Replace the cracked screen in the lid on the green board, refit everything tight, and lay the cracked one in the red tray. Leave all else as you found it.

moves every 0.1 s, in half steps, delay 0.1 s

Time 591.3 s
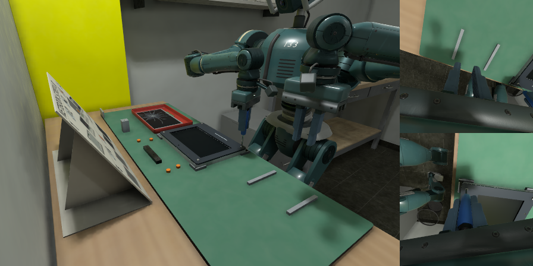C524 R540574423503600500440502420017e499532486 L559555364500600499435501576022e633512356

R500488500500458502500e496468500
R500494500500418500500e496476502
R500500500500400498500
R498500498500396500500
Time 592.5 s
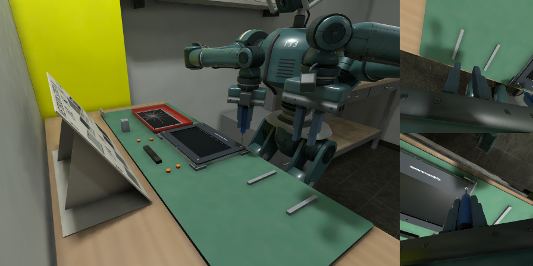C524 R540573423502600500597499478017e498525486 L559555363500600499435501576022e633512356

R500500500500396498500
R500500500500394500500
R500500500500394500500
R500500500500396500500
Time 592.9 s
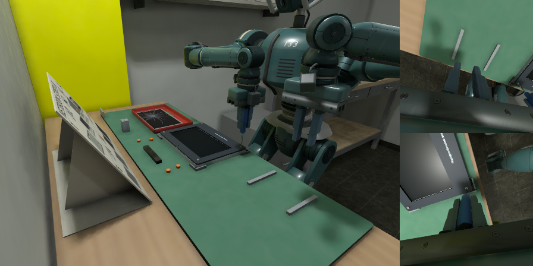C524 R540573423502600500585498553017e498524486 L558555363500600499435501576022e633512356

R500500500500396500500
R500500500500394500500
R500500500500396500500
R500500500500396500500
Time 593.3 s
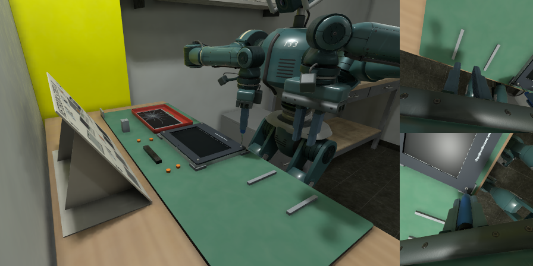C524 R540573423502600500522500598017e498523486 L559555363500600499435501576022e633512356

R500498500500394500500
R500498500500396500500
R500500500500396500500e500504500
R500502500500402500500
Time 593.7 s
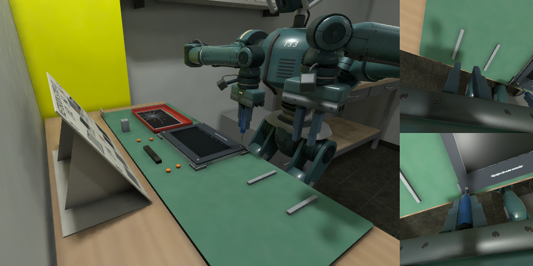C524 R540573423502600500447501585017e498522486 L559555363500600499435501576022e633512356

R500512500500440500500
R500518500500486500500
R500516500500540500500
R500510500500582500500
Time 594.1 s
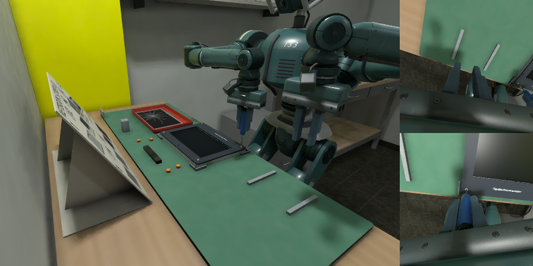C524 R540574423502600500423502564017e497524486 L559555364500600499435501576022e633512356

R500510500500602500500
R500510500500606498500
R500510500500606498500
R500510498500608500500e500518502
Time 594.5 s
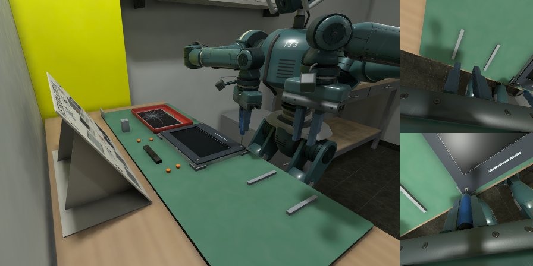C524 R540574423502600500486500599017e498524486 L559555364500600499435501576022e633512356

R500510498500608500500e502514498
R500510498500608500500e498510504
R500510498498608500500
R500510498498606500500
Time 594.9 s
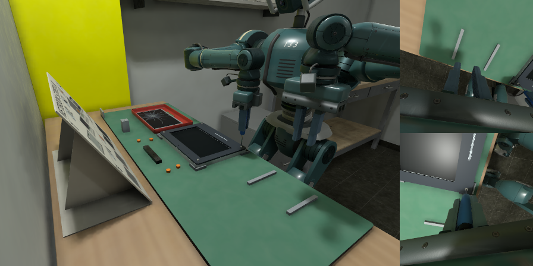C524 R540574423502600501561499579017e498526486 L559555364500600499435501576022e633512356

R500510498498606500500
R500510498498608500500
R500510498498608500500
R500510498498608500500
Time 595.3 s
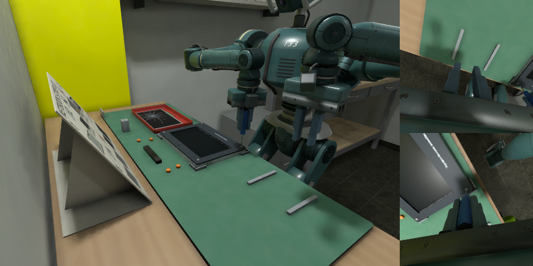C524 R540574423502600500599498513017e498526486 L559555364500600499435501576022e633511356

R498510498498606500500
R498510498498606500500
R498510498500608500500
R498510498500608500500e502520500
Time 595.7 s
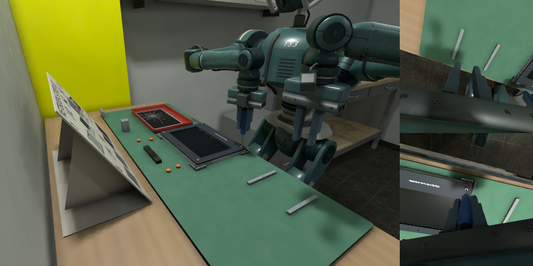C524 R540575423502600500580499440017e498527486 L559555364500600499435501576022e633512356

R498510498500608500500
R498510498498608502500
R498510498498606502500
R498510498500606500500
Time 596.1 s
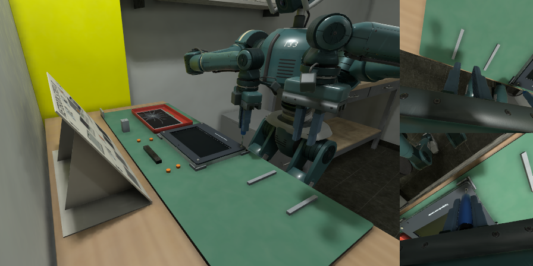C524 R540575423502600500513500401017e498530486 L559555364500600499435501576022e633512356

R498510498500608500500
R498510498500600502500
R498510500500564502500
R498510500500526500500
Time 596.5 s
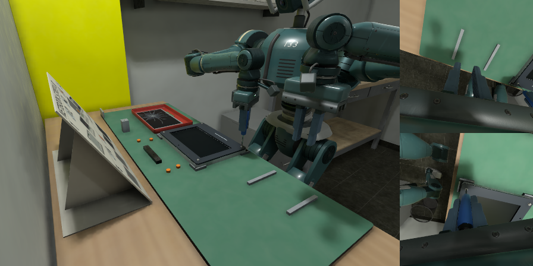C524 R540575423502600500444501417017e499531486 L559555364500600499435501576022e633512356

hold
hold
R498500500
R498490500500494500500
R500488500500458500500
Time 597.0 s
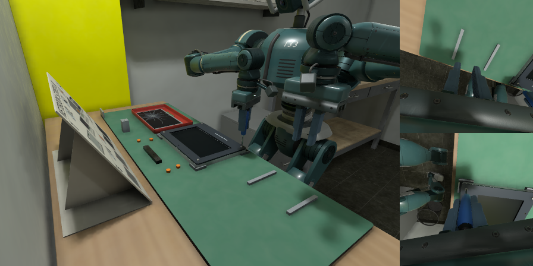C524 R540575423502600500440502420017e499531486 L559555364500600499435501576022e633512356

R500494500500418500500e496480502
R500500500500400500500e494472504
R498500500500396500500
R500500500500394500500
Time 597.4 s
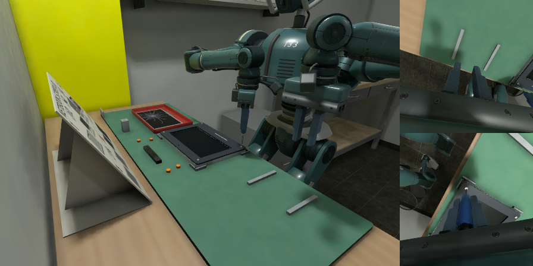C524 R540573423502600500497500400017e498526486 L558555363500600499435501576022e633512356

R500500500500396500500
R500500500500396500500
R500500500500396500500
R500500500500396500500
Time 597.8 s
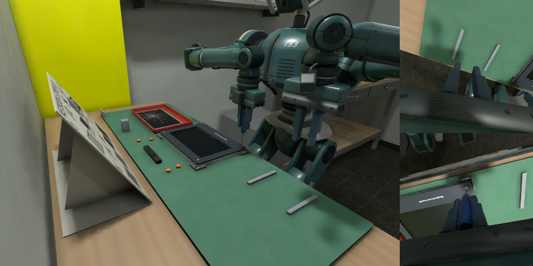C524 R540573423502600500561499421017e498525486 L558555363500600499435501576022e633512356

R500500500500394500500
R500500500500394498500
R500500500500396498500
R500500500500396500500
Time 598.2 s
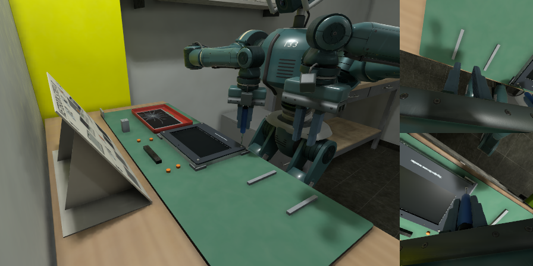C524 R540573423502600500599498488017e498525486 L559555363500600499435501576022e633512356

R500500500500396500500
R502500500500396500500
R500500500500396500500
R500500500500394500500
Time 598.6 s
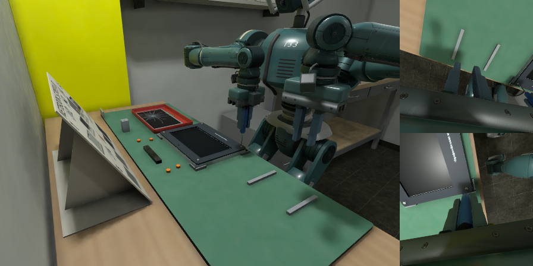C524 R540573423502600500579498561017e498524486 L559555363500600499435501576022e633512356

R500500500500394500500
R500500500500396500500
R500500500500396500500
R500500500500396500500
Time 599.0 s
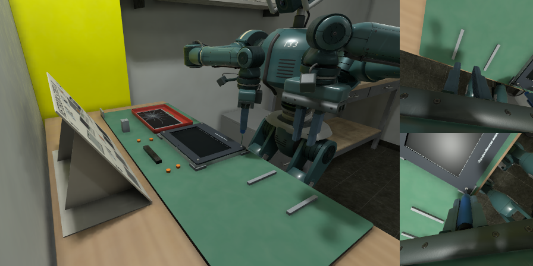C524 R540573423502600500503500600017e498523486 L559555363500600499435501576022e633512356

R500498500500394500500
R500498500500394500500
R500502500500404500500
R500512500500440500500
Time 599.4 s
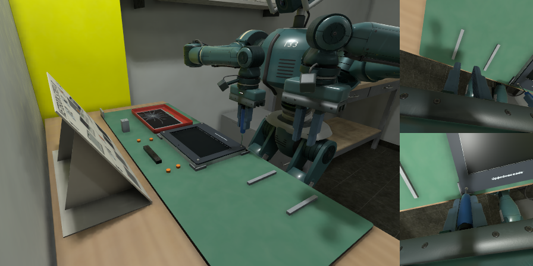C524 R540573423502600500431501573017e497522486 L559555363500600499435501576022e633512356

R500520500500484500500
R500514500500540500500
R500510500500584500500
R500510500502602500500e502514498
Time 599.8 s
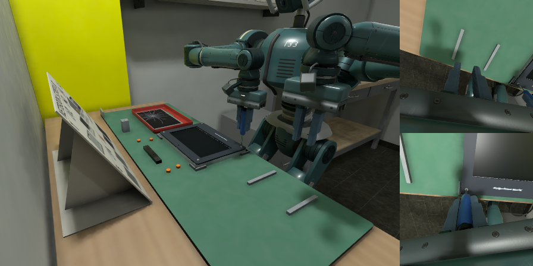C524 R540575423502600499434502575017e497523486 L559555364500600499435501576022e633512356

R500510500500606498500
R500510500500608498500
R500510500500608500500
R500510500500606500500
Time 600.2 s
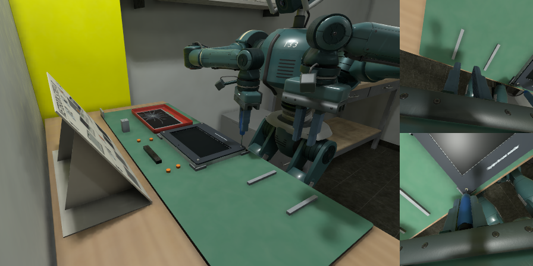C524 R540575423502600500496500600017e497525486 L559555364500600499435501576022e633512356

R500510500500606500500
R500510498500608500500
R500510498500608500500
R500510498498606500500e498516504
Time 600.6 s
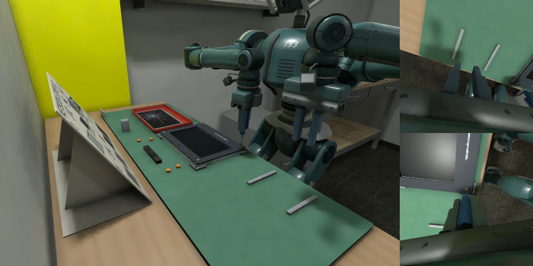C524 R540575423502600500568499573017e498525486 L559555364500600499435501576022e633512356

R500510498498606500500
R500510498498608500500
R500510498498608500500
R500510498498606500500
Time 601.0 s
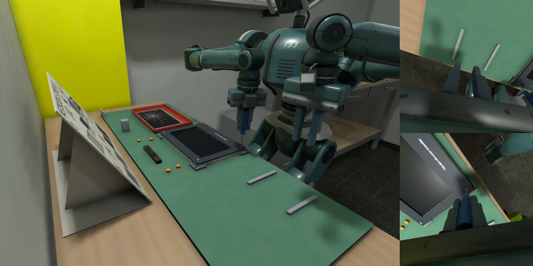C524 R540575423502600500600499494017e498527486 L559555364500600499435501576022e633512356

R498510498498608500500
R498510498498608500500
R498510498498606500500
R498510498500608500500e502518500
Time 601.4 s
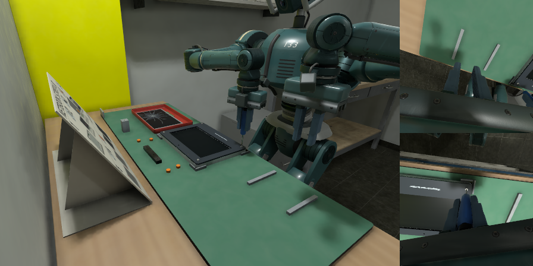C524 R540575423502600500573499432017e498527486 L559555364500600499435501576022e633512356

R498510498500608500500
R498510498500608500500
R498510498500608502500
R498510498500608502500
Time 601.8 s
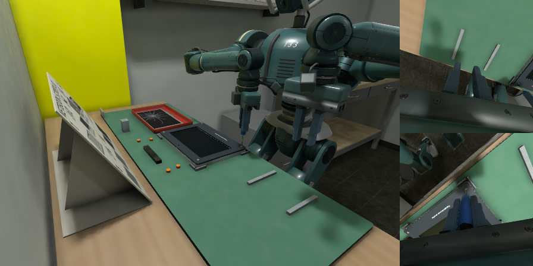C524 R540575423502600500503500400017e498529486 L559555364500600499435501576022e633512356

R498510498500600500500
R498510500498564500500
hold
hold
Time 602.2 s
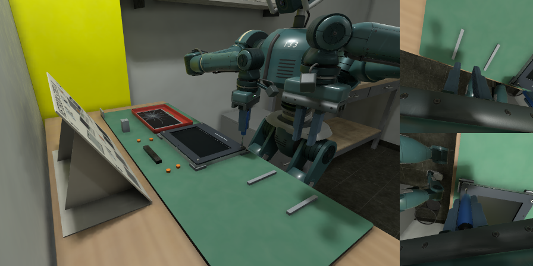C524 R540575423502600500442501419017e498531486 L559555364500600499435501576022e633512356

hold
R498500498
R498490498500496500500
R500488500500458500500
R500494500500418500500
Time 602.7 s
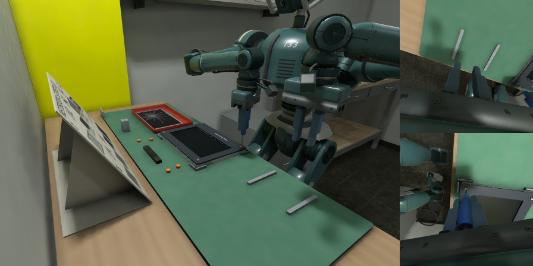C524 R540574423502600500441501419017e498530486 L558556363500600499435501576022e633512356

R500500500500400500500
R500500500500396500500
R500498500500396500500
R500500500500396500500
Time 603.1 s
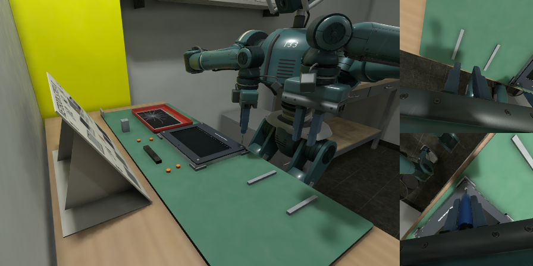C524 R540573423502600500506500400017e498528486 L558555363500600499435501576022e633512356

R500500500500396500500
R500500500500394500500
R500500500500394500500
R500500500498396500500e500502500
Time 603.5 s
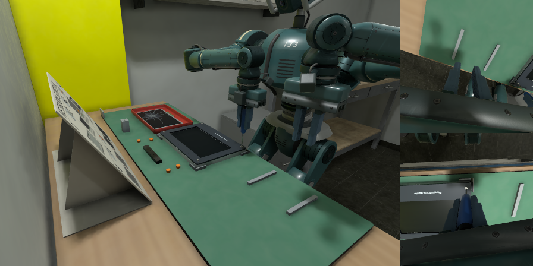C524 R540573423502600500581499442017e498526486 L558555363500600499435501576022e633512356

R500500500498396500500
R500500500500394500500
R500500500500394500500
R500500500500396500500
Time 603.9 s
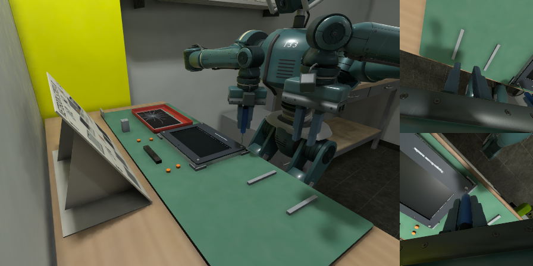C524 R540573423502600500600498507017e498526486 L558555363500600499435501576022e633512356

R500500500500396500500
R500500500500396500500
R500500500500396500500
R500500500500396500500
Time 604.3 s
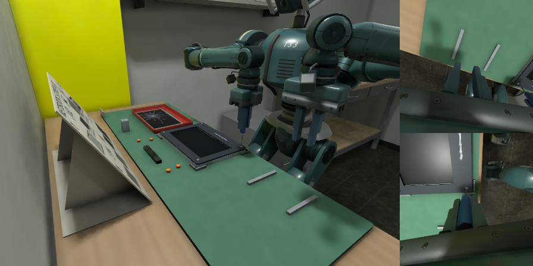C524 R540573423502600500566499575017e498525486 L558555363500600499435501576022e633512356

R500500500500394500500
R500500500500394500500
R500500500500396500500
R500500500500396500500
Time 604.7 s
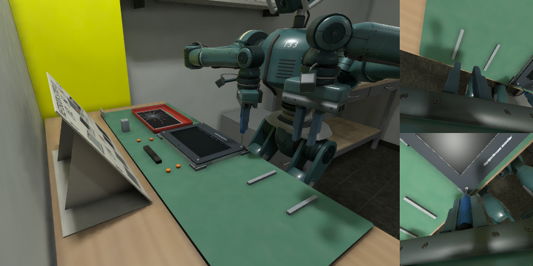C524 R540573423502600500493500600017e498524486 L558555363500600499435501576022e633512356

R500500500500396500500
R500502500500402500500
R500510500500438500500
R498518500500486500500
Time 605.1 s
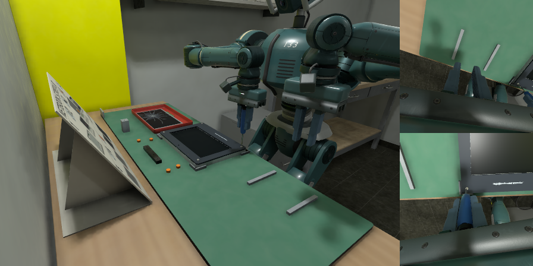C524 R540574423502600500422502562017e498524486 L559555363500600499435501576022e633512356

R500516500500542500500
R500510500500586500500e502512498
R500510500500606500500e502514498
R500510500500610500500e500516502
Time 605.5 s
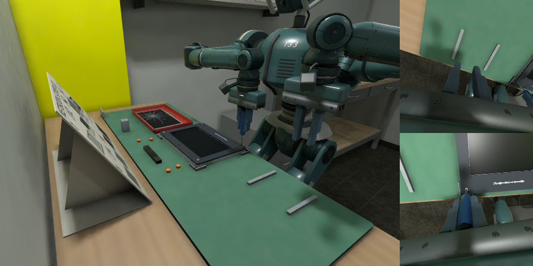C524 R540575423502600500451501587017e498525486 L559555364500600499435501576022e633512356

R500510500500610500500e500514502
R500510500500610500500
R500510500500610500500
R500510500500612500500
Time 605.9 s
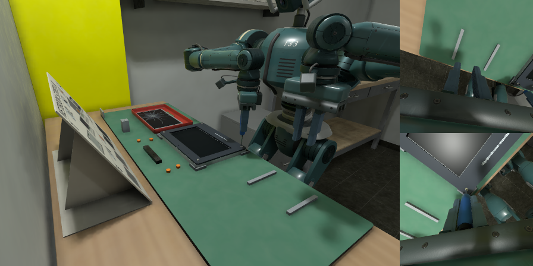C524 R540575423502600500520500598017e498527486 L559555364500600499435501576022e633511356

R500510498500612500500
R500510498500610498500
R500510498498610500500
R500510498498610500500
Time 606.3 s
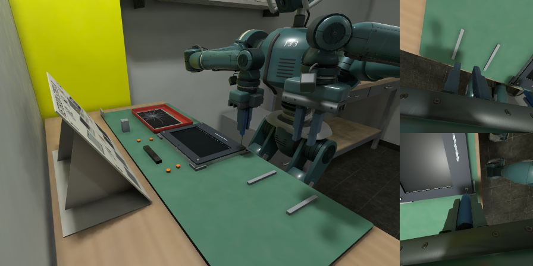C524 R540575423502600501590498544017e498528486 L559555364500600499435501576022e633511356

R500510498498612500500
R500510498498604500500
R500510498498566500500
hold
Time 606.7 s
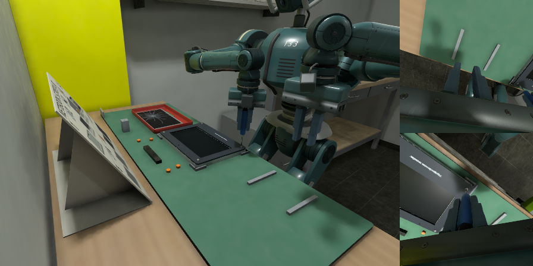C524 R540575423502600500597498476017e498528486 L559555364500600499435501576022e633511356

R500510500500506498500
hold
hold
R500506500500500500500
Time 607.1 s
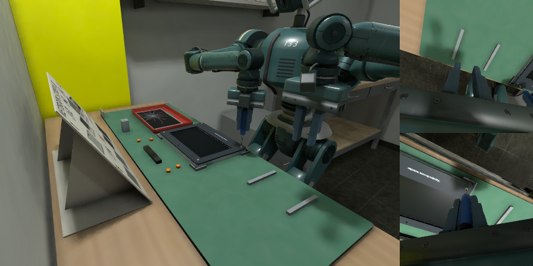C524 R540575423502600500594498466017e498529486 L559555364500600499435501576022e633511356

R500502500500496500500
R500500500500490500500
R500498500500484500500
R500496500500480500500
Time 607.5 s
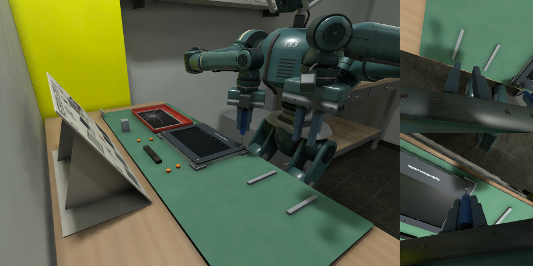C524 R540575423502600500596498473017e498528486 L559555363500600499435501576022e633511356

R500494500500480500500
R500496500500488500500
R500498500500496500500
hold
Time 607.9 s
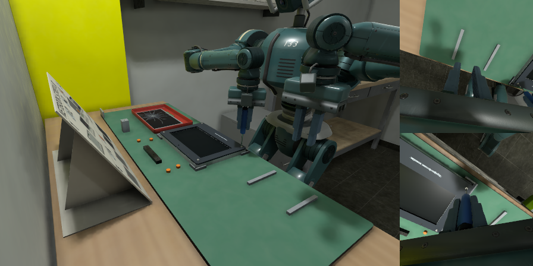C524 R540574423502600500598498482017e498528486 L558555363500600499435501576022e633511356

hold
R502488498
R502480498
R500484500
hold
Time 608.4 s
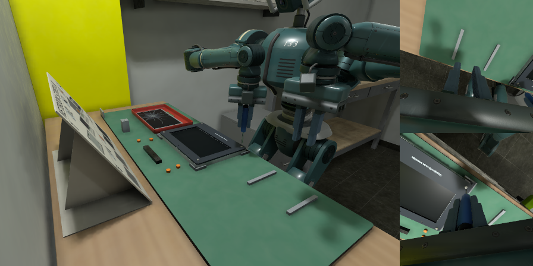C524 R540571423502600500598498482017e498526486 L559555363500600499435501576022e633511356

hold
hold
R480500487500490500500
R455500471500480500500
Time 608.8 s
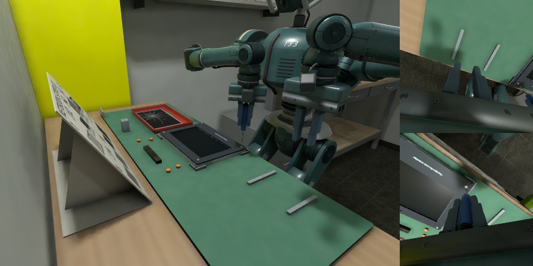C524 R540571423502600500599498483017e498526486 L559555363500600499435501576022e633511356

R433500458500474500500
R420498449500468500500
R412498443500464500500
R412498443498464500500
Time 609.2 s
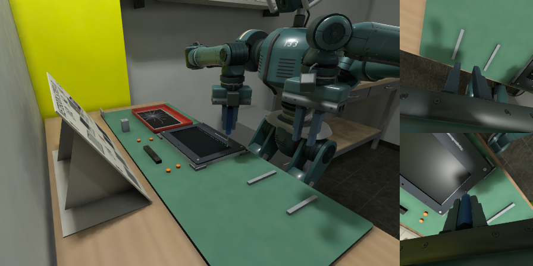C524 R522571411503600501600497508017e500524483 L559555363500600499435501576022e633511356

R416498447498466502500
R426498452498470502500
R445498464498476502500
R461498475498484502500
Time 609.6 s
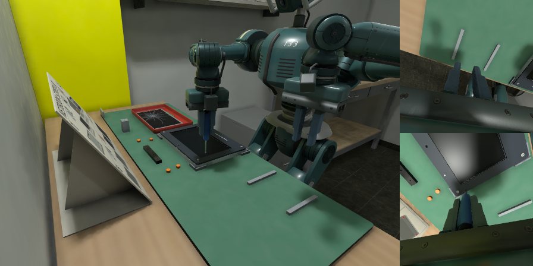C524 R507571402503600501596497528017e504522478 L559555363500600499435501576022e633511356

R478500487500492502500
R492500494500496500500
hold
hold
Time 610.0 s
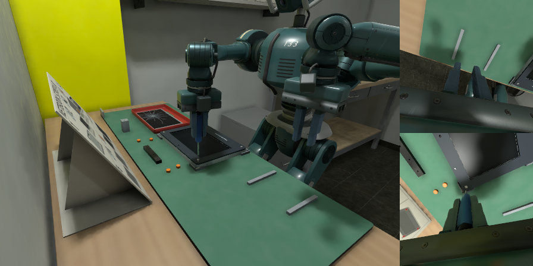C524 R503571400502600500594498534017e508520474 L559555363500600499435501576022e633511356

R500500500500464500500
R500500500500424500500
R502500500500410500500
R502500500500410500500
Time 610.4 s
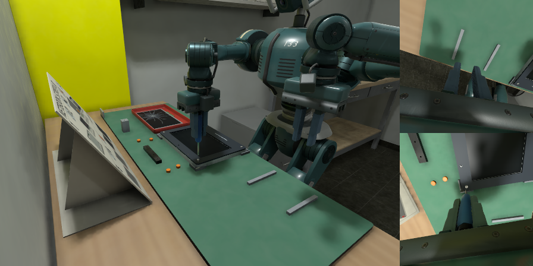C524 R503571400502600500576498565017e508520475 L558555363500600499435501576022e633511356

R500500500500410500500
R500500500500408500500
R500500500500408500500
R500500500500416500500
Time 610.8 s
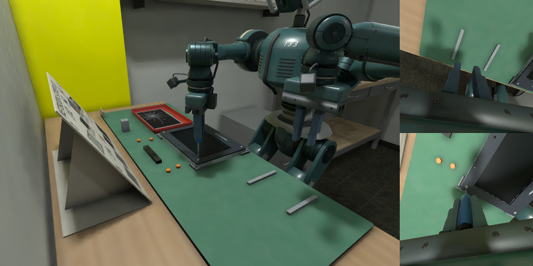C524 R504571400502600500509500600017e508520475 L559555363500600499435501576022e633511356

R500498500500448500500
hold
R500500500500498500500
hold
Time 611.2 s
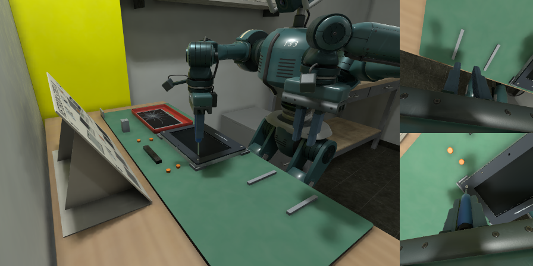C524 R504571400502600500486500599017e508520475 L559555363500600499435501576022e633511356

R498502500
R498514500500496500500
R498528502500494500500
R500530502
R500524502
